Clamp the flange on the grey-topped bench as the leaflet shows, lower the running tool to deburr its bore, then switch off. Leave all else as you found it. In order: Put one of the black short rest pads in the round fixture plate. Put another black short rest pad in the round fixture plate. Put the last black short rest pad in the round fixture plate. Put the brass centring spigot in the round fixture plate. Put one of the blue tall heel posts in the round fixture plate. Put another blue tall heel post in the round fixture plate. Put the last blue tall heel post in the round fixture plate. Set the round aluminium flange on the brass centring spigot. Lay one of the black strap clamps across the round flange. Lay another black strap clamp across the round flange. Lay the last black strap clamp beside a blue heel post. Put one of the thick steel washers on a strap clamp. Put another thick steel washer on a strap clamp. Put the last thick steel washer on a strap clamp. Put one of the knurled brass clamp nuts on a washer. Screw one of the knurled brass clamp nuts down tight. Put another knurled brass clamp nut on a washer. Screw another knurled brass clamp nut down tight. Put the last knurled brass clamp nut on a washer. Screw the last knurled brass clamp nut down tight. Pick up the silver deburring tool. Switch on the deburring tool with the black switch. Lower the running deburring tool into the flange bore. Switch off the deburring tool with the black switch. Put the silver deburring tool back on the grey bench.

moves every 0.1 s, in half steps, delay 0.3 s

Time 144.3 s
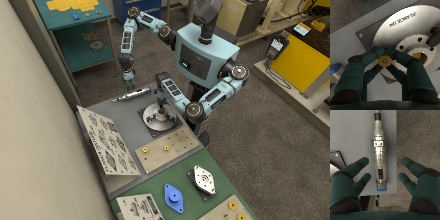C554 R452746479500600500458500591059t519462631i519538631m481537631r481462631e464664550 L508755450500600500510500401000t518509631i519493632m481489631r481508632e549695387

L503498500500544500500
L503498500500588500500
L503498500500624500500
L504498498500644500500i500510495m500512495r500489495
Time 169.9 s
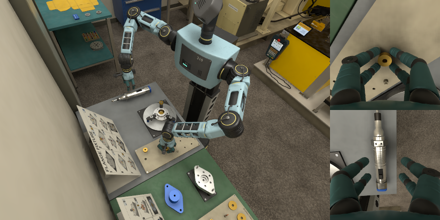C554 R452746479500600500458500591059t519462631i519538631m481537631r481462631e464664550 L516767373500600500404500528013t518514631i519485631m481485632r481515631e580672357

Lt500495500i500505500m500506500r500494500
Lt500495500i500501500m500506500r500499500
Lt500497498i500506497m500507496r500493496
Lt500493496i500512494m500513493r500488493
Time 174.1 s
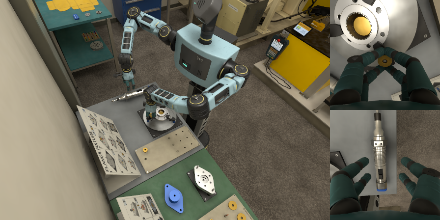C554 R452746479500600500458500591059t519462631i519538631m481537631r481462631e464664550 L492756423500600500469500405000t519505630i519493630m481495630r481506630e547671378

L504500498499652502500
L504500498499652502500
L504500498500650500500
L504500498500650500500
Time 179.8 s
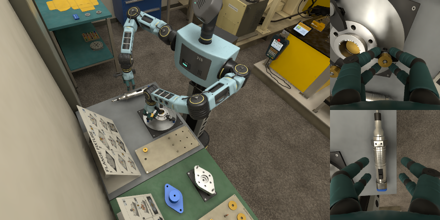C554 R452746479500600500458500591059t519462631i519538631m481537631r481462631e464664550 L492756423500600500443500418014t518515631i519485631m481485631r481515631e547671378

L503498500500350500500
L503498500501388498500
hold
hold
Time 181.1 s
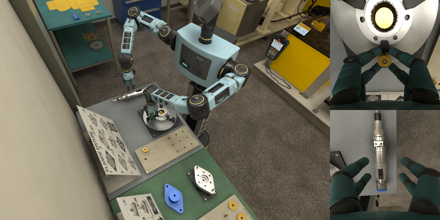C554 R452746479500600500458500591059t519462631i519538631m481537631r481462631e464664550 L492756423500600500548500413007t518512631i519488631m481487631r481512631e547672378

Lt500495500r500499500
Lt500497498i500506497m500507497r500495497
Lt500494496i500511494m500513495r500489494
L503498500500508500500m500514495
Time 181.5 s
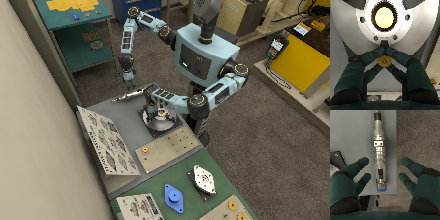C554 R452746479500600500458500591059t519462631i519538631m481537631r481462631e464664550 L492756423500600500548500413000t518507632i519492632m481488631r481510632e547672378

L503498500500546500500t500493497i500512494m500513495r500489495
L504498501500590500500i500511495
L504498501500626503500m500510496
L504498501500646503500t500493497i500513494m500511495r500489496
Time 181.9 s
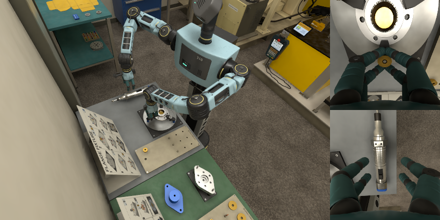C554 R451746479500600500458500591059t519462631i519538631m481537631r481462631e464664550 L492756423501600500544500410000t519506630i519494631m481493630r481507629e547672378

L504498501502652501500t500492496i500514492m500513494r500488494
L503498500500656500500t500491496i500516492m500514494r500486494
L504498498500656500500
L504498498499656502500m500513493
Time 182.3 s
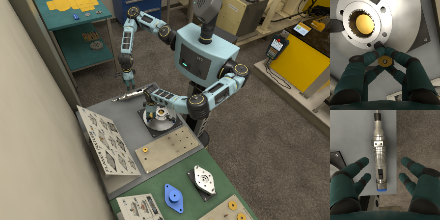C554 R451746479500600500458500591059t519462631i519538631m481537631r481462631e464664550 L492756424500600501476501403000t519506630i519494631m481494630r481506630e547671378

L504498498499656502500r500486493
L504498498499656502500m500514493
L504498498500656500500
L503498500502656501500
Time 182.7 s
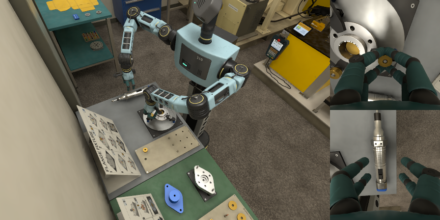C554 R452746479500600500458500591059t519462631i519538631m481537631r481462631e464664550 L492756424500600500413500451000t519505630i519494631m481494630r481506630e547671379

L503498500502658501500
L503498500502658501500e497492503
L503498500499658502500t499494497
L503498500499656502500
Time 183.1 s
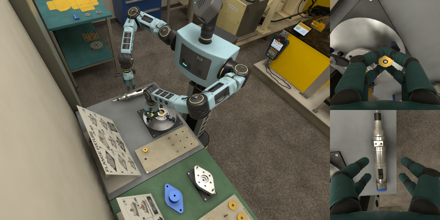C554 R452746479500600500458500591059t519462631i519538631m481537631r481462631e464664550 L492756423500600501405500531000t520503629i519496630m481494630r481506630e547671379

L504498501499656502500
L504498501500656500500
L504498501502656501500
L504498501502656501500
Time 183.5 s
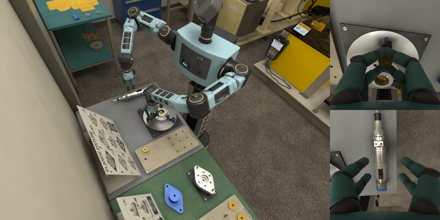C554 R452746479500600500458500591059t519462631i519538631m481537631r481462631e463663549 L492756423500600500449500586000t519503629i519496630m481494630r481506630e547670379

L504498501502656501500
L504498501500656500500
L504498501500658500500
L504498501500658500500
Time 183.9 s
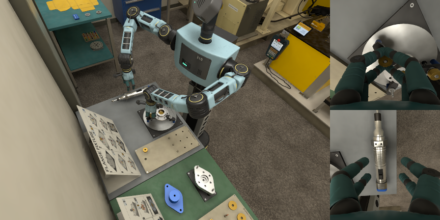C554 R451746479500600500458500591059t519462631i519538631m481537631r481462631e463663549 L492756423500600500528500596000t519502629i519496630m481494630r481506630e547669379

L506498499500658500500
L506498499502656501500
L506498499502656501500
L506498499500648500500i500515492
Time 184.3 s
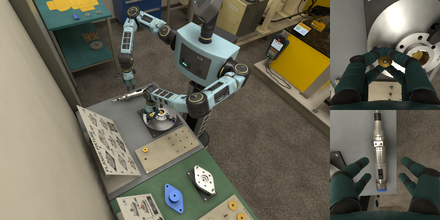C554 R451746479500600500458500591059t519462631i519538631m481537631r481462631e463663549 L492756424500600500594500535000t519502629i519495631m481494630r481506630e546669379

L504498498500610500500
L504498498500566500500
hold
hold
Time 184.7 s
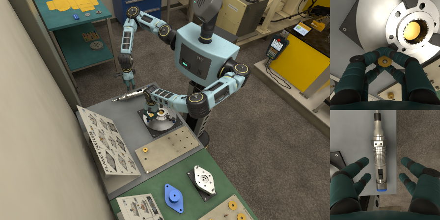C554 R451746479500600500458500591059t519462631i519538631m481537631r481462631e463663549 L492756424500600500591500459000t519502629i519495631m481494630r481506630e546669379

hold
hold
hold
L506498499499496502500t499499499i500509495m500509496r500491496
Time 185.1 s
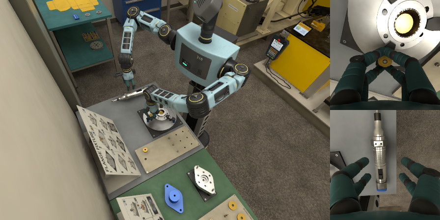C554 R451746479500600500458500591059t519462631i519538631m481537631r481462631e463663549 L492756424500600501585500448000t519502629i519495631m481494630r481506630e547669379

Lt499507501i500498498m500499499r500501499
L504498498499488502500t499512503i500490501m500492501r500508501
L504498498500452500500t499513503i500489501m500491501r500509501
L503498500500410500500t499512502i500489501m500491500r500510501
L502498501500374500500t500505501i500491501m500492501r500506501
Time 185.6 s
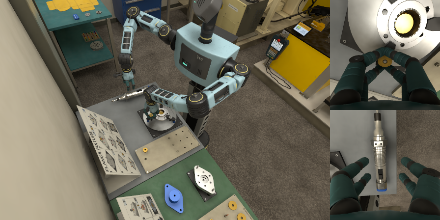C554 R451746479500600500458500591059t519462631i519538631m481537631r481462631e463663549 L492756423500600500586500449000t519507629i519493630m481492630r481507630e547669379

L502500501500356500500t500501500i500495500m500497500r500502500e499498502
L503500500500348500500t500498500i500500501m500501500
L503498500500346500500i500502500m500502500r500499500
L503498500500344500500i500503500
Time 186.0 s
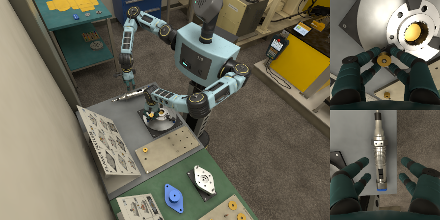C554 R452746479500600500458500591059t519462631i519538631m481537631r481462631e463663549 L492756423500600500600500501018t518517632i519482631m481483631r481516631e546670379

L503498500500344500500
L504498501500344500500
L503498500499344502500
L503498500499344502500
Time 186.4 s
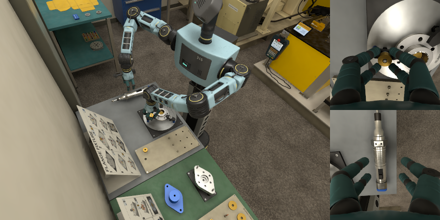C554 R452746479500600500458500591059t519462631i519538631m481537631r481462631e464664550 L492756423500600500568500573015t518515631i519484631m481485631r481515631e546669379

L504500498499342502500
L506500499500342500500e500500500
L504500501500344500500
L503498500500344500500
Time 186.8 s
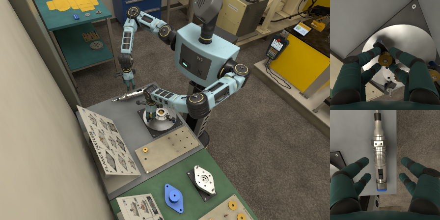C554 R452746479500600500458500591059t519462631i519538631m481537631r481462631e464664550 L492756423500600500493500600014t518515631i519485631m481485631r481515631e547670379

L503498500499344502500
L503498500499342502500
L503500500499344502500
L503500500500344500500
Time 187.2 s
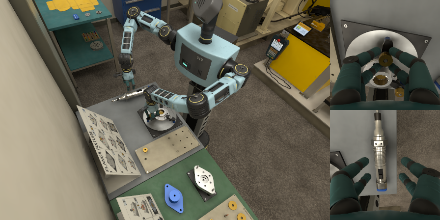C554 R452746479500600500458500591059t519462631i519538631m481537631r481462631e464664550 L492756423500600500422500562014t518515631i519485631m481485631r481515631e547670379

L503500500500344500500
L503498500500342500500
L502498501500342500500e497502503
L502498501500342500500
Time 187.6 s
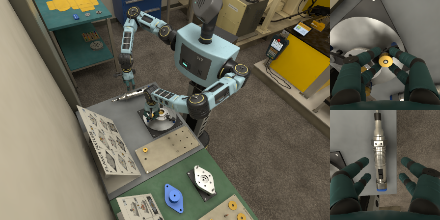C554 R452746479500600500458500591059t519462631i519538631m481537631r481462631e464664550 L492756423500600500401500485014t518515631i519485631m481485631r481515631e547671379

L503500500500344500500
L504500501500344500500
L504500501499344502500
L503498500499344502500
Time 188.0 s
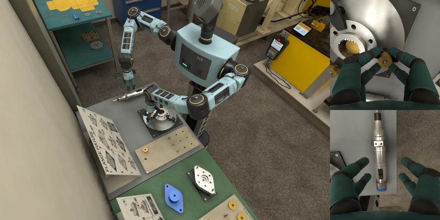C554 R452746479500600500458500591059t519462631i519538631m481537631r481462631e464664550 L492756423500600500445500417014t518515631i519485631m481485631r481515631e547671379

L503498500499350502500
L503498500502388501500
hold
hold
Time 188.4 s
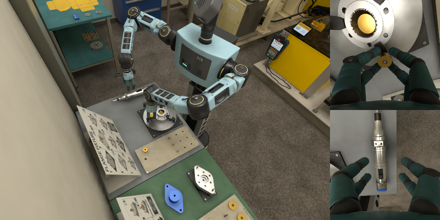C554 R452746479500600500458500591059t519462631i519538631m481537631r481462631e464664550 L492756423500600499523499403014t518515631i519485631m481485631r481515631e547672378

L503500500500490500500
hold
hold
hold
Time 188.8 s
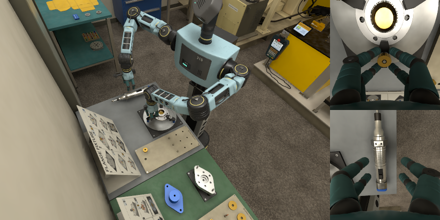C554 R452746479500600500458500591059t519462631i519538631m481537631r481462631e464664550 L492756423500600500549500413014t518515631i519485631m481485631r481515631e548673378

Lt500494500i500506500m500505500r500495500
hold
L503498500t500494500m500505500r500495500
Lt500494500i500506500m500501500r500495500
L503498500500508500500t500495500i500506500r500495500
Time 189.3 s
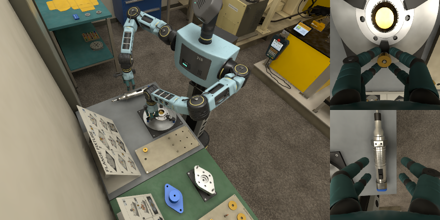C554 R452746479500600500458500591059t519462631i519538631m481537631r481462631e464664550 L492756423500600500550500413010t518513632i519487631m481486631r481513631e548673378

L503498500500546500500t500498499i500502499m500503499r500498499
L503500500500590500500t500496497i500507496m500510496r500493496e497494503
L502500501500628500500t500492495i500513493m500516493r500487493
L502500501500646500500t500490495i500516492m500517492r500485492
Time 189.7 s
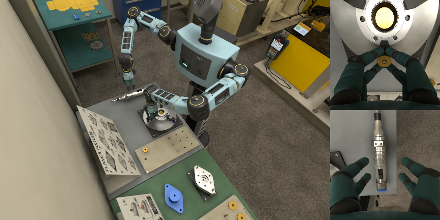C554 R452746479500600500458500591059t519462631i519538631m481537631r481462631e464664550 L492756423500600500549500413000t518507632i519492632m481487632r481510632e548673378

L503498500500652500500
L503498500500656500500
L503498500500656500500r500487494
L503498500500658500500
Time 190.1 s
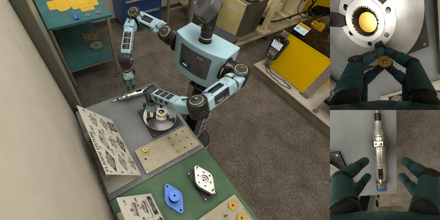C554 R451746479500600500458500591059t519462631i519538631m481537631r481462631e464664549 L492756423500600500488500401000t519505630i519493631m481493630r481507630e547672379

L503498500500656500500
L503498500500656500500
L503498500502656501500
L503498500502658501500
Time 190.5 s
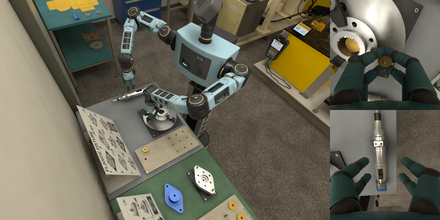C554 R452746479500600500458500591059t519462631i519538631m481537631r481462631e464664549 L492756423501600500419500442000t519505630i519493631m481494630r481507630e547671379

L503498500502658501500
L503498500500658500500
L504498501500656500500
L503498500500656500500
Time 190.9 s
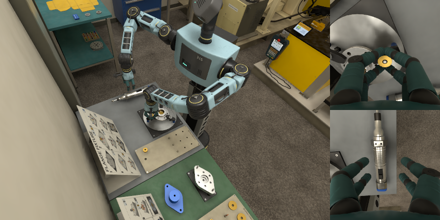C554 R452746479500600500458500591059t519462631i519538631m481537631r481462631e464664549 L492756423500600500402500520000t519505630i519493631m481494630r481507630e547671379

L503498500500656500500
L504498498500656500500
L504498498500658500500
L504498498500658500500
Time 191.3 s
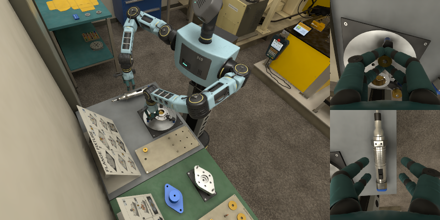C554 R451746479500600500458500591059t519462631i519538631m481537631r481462631e464664549 L492756424500600500448500585000t519505630i519493631m481494630r481507630e547671379

L503498500500658500500
L503498500500656500500
L503498500500656500500
L503498500500656500500
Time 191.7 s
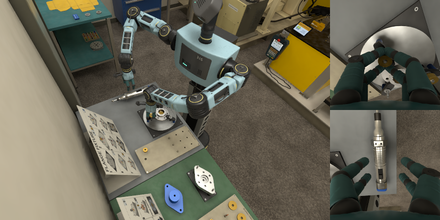C554 R451746479500600500458500591059t519462631i519538631m481537631r481462631e464664549 L492756424500600500528500596000t519505630i519493631m481494630r481507630e546670379

L503498500500656500500
L503498500500656500500
L503498500500658500500
L503498500500650500500
